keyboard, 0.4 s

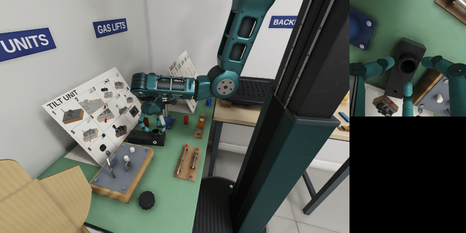R -92 445 559, 0 100 0, -30 0 -95, 55, tips 0 -36 153, 31 18 152, -31 18 152. Base. Camera 529, -1 57 82, 100 1 0

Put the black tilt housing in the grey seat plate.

> f11
